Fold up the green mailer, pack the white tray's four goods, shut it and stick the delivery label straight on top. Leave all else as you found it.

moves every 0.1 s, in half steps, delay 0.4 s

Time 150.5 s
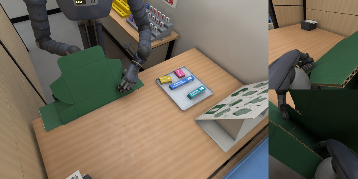C553 R451683385509599487557485419096t516492623i521606624m504606626r487607622l472603603e368658454 L487671386433574493493503600049t515487624i521422626m504422625r487419622l472417610e524654491

Rt500500501 L524500465529494517500m500497500
Rm500481502 L544514472522494512500m500497500
Rt499501500 L562526483511492506500i500499500
L569526502498490500500
L565518521485488497500
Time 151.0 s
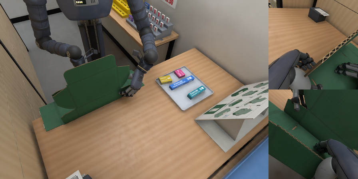C553 R451683385509599487557485419096t516492623i521606624m504606626r487607622l472603603e368658454 L491669378421562506488475596050t515487624i521421626m504422625r487419622l472417610e525652479

L557510535476486492500
L547504536474484490500e489514577
Rm500482502 L528502521483490495500
Rt500499500
Rt500500501
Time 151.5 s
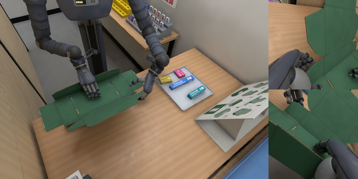C553 R451683385508599487557485419096t515493623i521606624m504606625r487607622l472603603e368658454 L509673380420560495478478595052t515487624i521420626m504420625r487419622l472417610e529651483

hold
Rt500501500
hold
L499502496
L499504494
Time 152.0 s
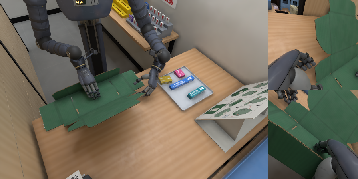C553 R451683385508599487557485419096t515492624i521606624m504606625r487607622l472603603e368659454 L512673382422561487474486595052t515487624i521420626m504420625r487419622l472417610e528652489

hold
Rt501500500 L499502496
hold
hold
hold
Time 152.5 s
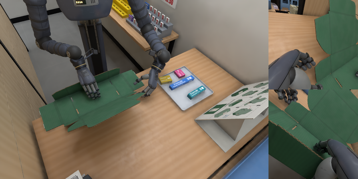C553 R451683385508599488557485419096t516493623i521606624m504606625r487607622l472603603e368659454 L512674382422561487474486595052t515487624i521420626m504420625r487419622l472417610e528652489

hold
hold
hold
Rt499500500
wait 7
Rm500483503
hold
hold
hold
hold
hold
Rt501500500
hold
hold
hold
hold
hold
Rt499501501
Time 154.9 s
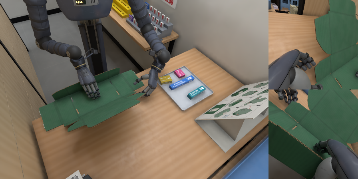C553 R451683385508599488556485419096t516492623i521606624m504607625r487607622l472603603e368659454 L512674382422561487474486595052t515487624i521420626m504420625r487419622l472417610e528652489

Rt499501500
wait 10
Rt501500500m499482502
hold
hold
Rm500482503 L520506466498498498500
L538508438496498499500
L527512436496498499500
L505516448495498497500m500499500l500499500
L480516457500498498500
Rt499500501 L462512466504498501500t500501500i500498500m500498500r500499500l500498500
L453500500512498512500m500499500
